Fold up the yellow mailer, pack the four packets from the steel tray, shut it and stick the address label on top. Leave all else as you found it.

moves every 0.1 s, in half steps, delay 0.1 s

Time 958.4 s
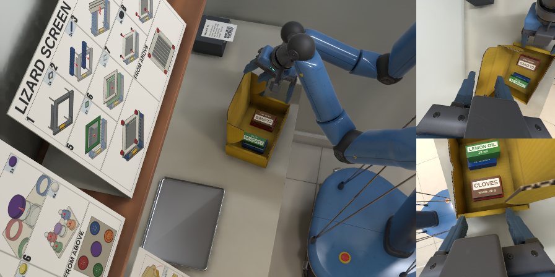C562 R546889496480586454408499538076e631853497 L525837486454586521580551467040e588839428

L497508508496500495500
hold
hold
hold
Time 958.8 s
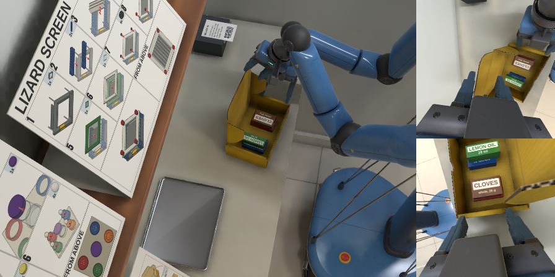C562 R546889496480586454408499538076e631853497 L525838488457588518581547466040e587838429

hold
hold
L492504501
hold
hold
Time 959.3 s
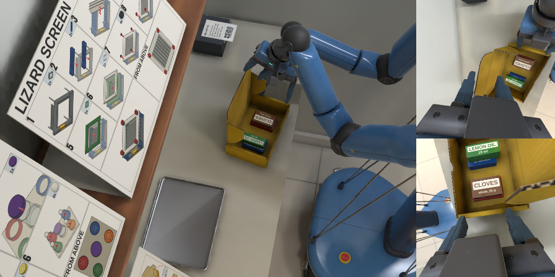C562 R546889496480586454408499538076e631853497 L525838488456588518581547466040e587838429

L488514508
L482526513499502498500
L475536513
L473538514502502499500
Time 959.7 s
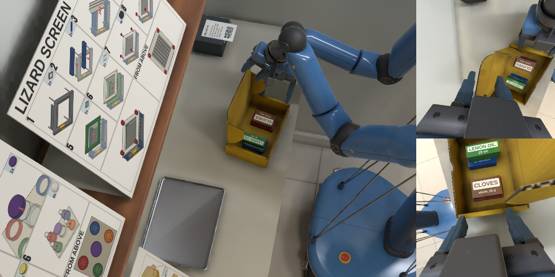C562 R546889496480586454408499538076e631853497 L522843489457589518581546465040e587838429

L475534513
L481528511
L488516508
L493506503
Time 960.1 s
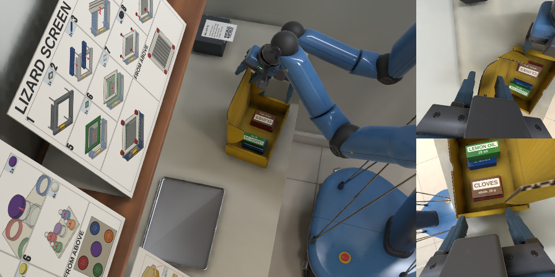C562 R546889496480586454408499538076e631853497 L519848491457588519581547465040e586838428

hold
L495504502500500500460
hold
hold
L496502502
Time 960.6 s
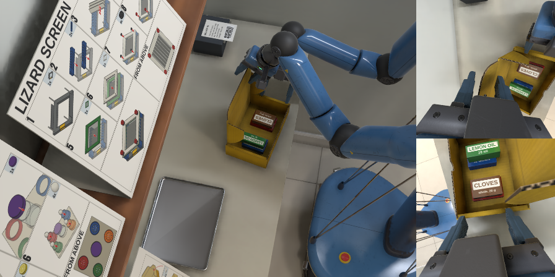C562 R546889496480586454408499538076e631853497 L518849492457588519581547465040e586838428

hold
hold
hold
hold
hold
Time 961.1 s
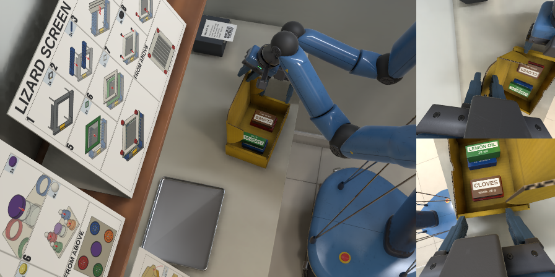C562 R546889496480586454408499538076e631853497 L519849491458589519581546465008e586838428

hold
L492500501502500504500
L495506502507500516500
L496514502514500531500
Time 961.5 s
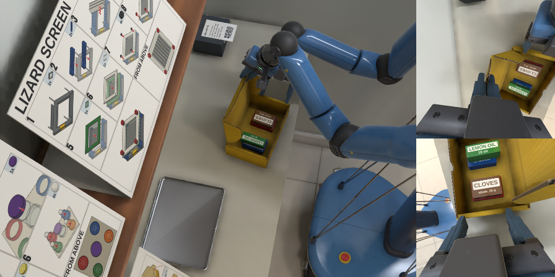C562 R546889496480586454408499538076e631853497 L519849491456588519580548465007e588840426

L498516501516500535500
L498516501516500535500
L496518502515500533500
L496518502515500533500
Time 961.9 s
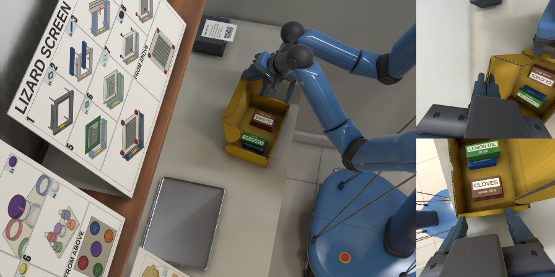C562 R546889496480586454408499538076e631853497 L519850491435570529564571472007e599848416

L495518502516500535500
L494518501516500535500
L494518501515500533500
L494516501514500531540
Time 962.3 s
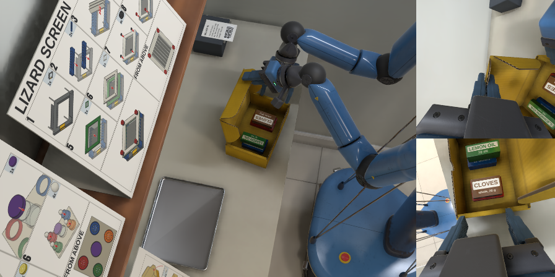C562 R546889496480586454408499538076e631853497 L519852491419546536543589482007e608852406

L496514502508500518540
L496512502502500505540
L495508502500500500540
L494508501499500498532
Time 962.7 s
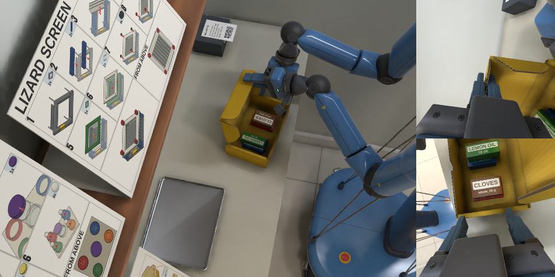C562 R546889496480586454407499538076e631853497 L520853491414534538531594486024e610853403

hold
hold
hold
L495502502
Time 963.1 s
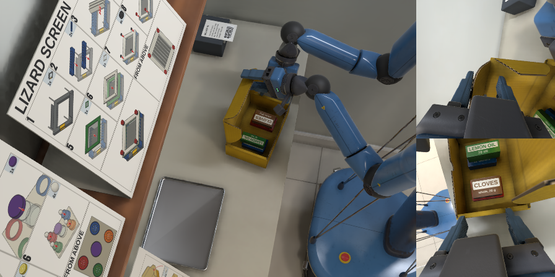C562 R546889496480586454407499538076e631853497 L519853491414535538532594486047e610853403

L496490502
L502474499
L524470489501500502500
L544472480502500505500
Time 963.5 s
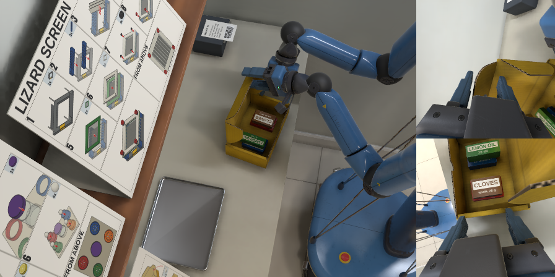C562 R546889496480586454407499538076e631853497 L522848490414534538531594486049e611853402

L544468480502500505500
L531460486502500504500
L509450496502500504500
L491444504502500505492
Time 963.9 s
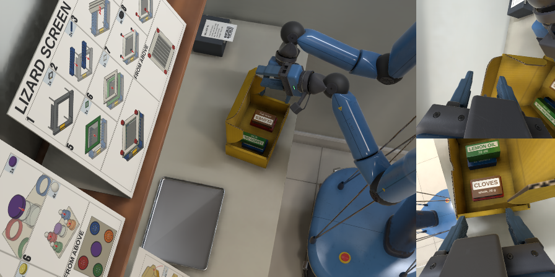C562 R546889496480586454407499538076e631853497 L530839486413530539528595488049e614854399

L468458512
L454480519
L454494521
L464500516500500500500
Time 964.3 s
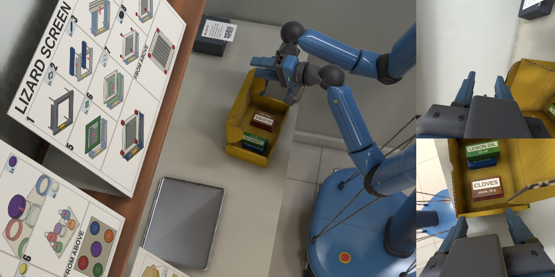C562 R546889496480586454407499538076e631853497 L523832490412528539526596489041e609852405

L477502508
L488502503
hold
hold
hold
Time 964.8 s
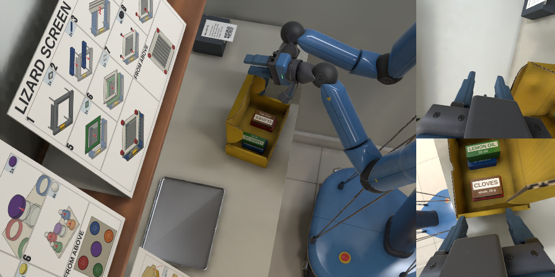C562 R546889496480586454407499538076e631853497 L521832490412528539526596489041e608852407

hold
L496504502
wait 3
L496512502501500502500
L496522502
L496522502501502502500
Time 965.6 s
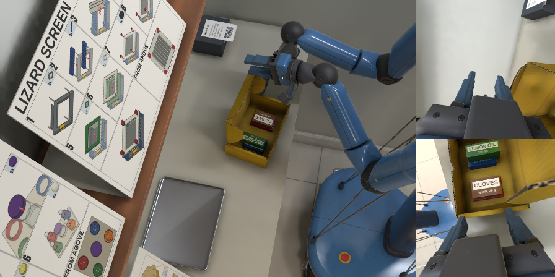C562 R546889496480586454407499538076e631853497 L521834490412527539525596489041e609852405

L498522501
L515524493501500502500
L533528485502500504500
L536534484502500504500
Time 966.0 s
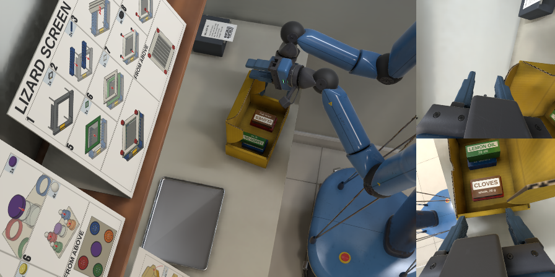C562 R546889496480586454407499538076e631853497 L524838489412525540523597490040e613854400

L529536487
L511540495496500491500
L495538502490500478500
L489532505486500469500
